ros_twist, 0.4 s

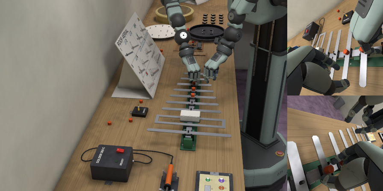R 493 69 870, 1 0 -100, 26 97 0, 16, tips 13 20 105, 12 61 105, 5 37 57, -9 35 52. L 489 166 921, 0 0 -100, -100 0 0, 14, tips 13 -21 104, 13 -58 105, 5 -37 62, -8 -34 56. Base. Camera 1447 1110 1638, -47 -72 -51, -82 57 -5

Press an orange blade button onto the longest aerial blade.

right_twist: {linear: {x: -0.001, y: -0.001, z: 0.005}, angular: {x: 0.00, y: 0.00, z: 0.00}}
right_gripper: {position: 0.014}
right_thumb: {thumb_x: 0.000, thumb_y: 0.000, thumb_z: 0.000}
right_index: {index_x: 0.001, index_y: -0.004, index_z: -0.001}
right_middle: {middle_x: 0.000, middle_y: 0.000, middle_z: 0.011}
right_ring: {ring_x: 0.001, ring_y: -0.001, ring_z: 0.003}
left_twist: {linear: {x: 0.000, y: 0.000, z: 0.000}, angular: {x: 0.00, y: 0.00, z: 0.00}}
left_gripper: {position: 0.014}
left_thumb: {thumb_x: 0.000, thumb_y: 0.000, thumb_z: 0.000}
left_index: {index_x: 0.000, index_y: 0.000, index_z: 0.000}
left_middle: {middle_x: 0.000, middle_y: 0.000, middle_z: 0.000}
left_ring: {ring_x: 0.000, ring_y: 0.000, ring_z: 0.000}
cmd_vel: {linear: {x: 0.000, y: 0.000}, angular: {z: 0.000}}
